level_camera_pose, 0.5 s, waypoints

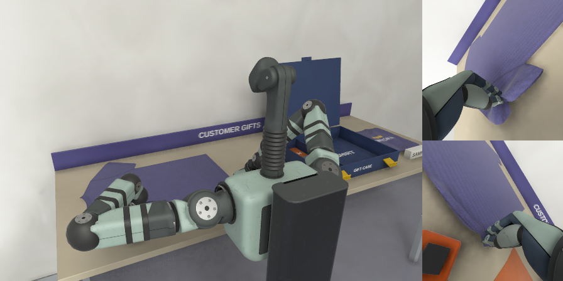R 126 783 1260, -1 100 -1, -70 0 72, 1, tips 13 31 106, 18 44 106, 3 44 106, -11 39 103. L -271 754 974, 0 100 0, 41 -1 -91, 0, tips 13 -29 105, 19 -41 105, 6 -41 105, -10 -38 103. Base. Camera 813, 0 40 92, 100 1 0
R531696565499600499430500572001t500500500i500500500m500500500r500500500 L432688493500600500541499409000t500500500i500500500m500500500r500500500 B500500500

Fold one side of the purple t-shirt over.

R530692568499600499430500572000t504535482i498480490m501490495r500499499 L429677501501600500541499409000t504466483i497519489m499509495r500499500
